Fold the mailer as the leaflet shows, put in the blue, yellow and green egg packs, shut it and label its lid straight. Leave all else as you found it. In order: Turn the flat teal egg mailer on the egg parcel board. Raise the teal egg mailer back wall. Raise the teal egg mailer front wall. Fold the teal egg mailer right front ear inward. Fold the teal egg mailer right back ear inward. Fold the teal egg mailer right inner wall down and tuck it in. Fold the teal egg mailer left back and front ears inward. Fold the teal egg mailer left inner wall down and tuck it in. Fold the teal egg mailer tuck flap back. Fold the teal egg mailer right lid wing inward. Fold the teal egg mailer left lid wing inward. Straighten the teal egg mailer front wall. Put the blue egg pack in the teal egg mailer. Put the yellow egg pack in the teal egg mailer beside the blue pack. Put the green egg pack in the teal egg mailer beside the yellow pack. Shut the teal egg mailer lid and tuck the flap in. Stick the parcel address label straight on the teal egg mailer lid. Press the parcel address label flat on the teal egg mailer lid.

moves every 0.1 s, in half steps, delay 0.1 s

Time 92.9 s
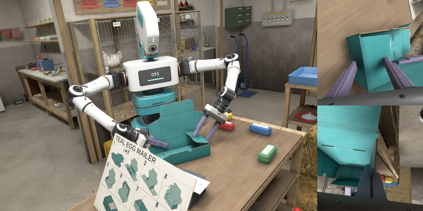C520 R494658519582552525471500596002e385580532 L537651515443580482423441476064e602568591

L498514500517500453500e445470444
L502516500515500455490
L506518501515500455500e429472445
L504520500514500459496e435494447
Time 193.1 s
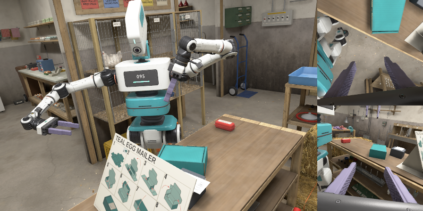C520 R375625527597518485485500401072e334589604 L500590512458591506485500401072e585545554

hold
B500500499
B500500492
B500500480
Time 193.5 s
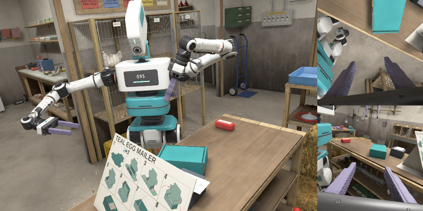C520 R375625527597518485484500401072e334589604 L500590512458591507485500401072e585545554

B500500465
R498500502 L498500500 B500500452
B500500442
R498500502 L498500500 B500500435
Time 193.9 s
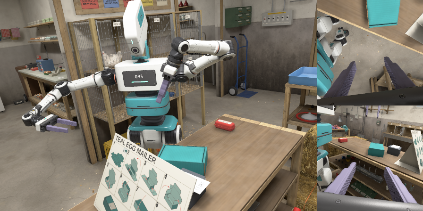C520 R366625537595518475475500403072e333589617 L490590510459591511475500403072e578545543

B500500430
B500500428
B500500430
B500500435
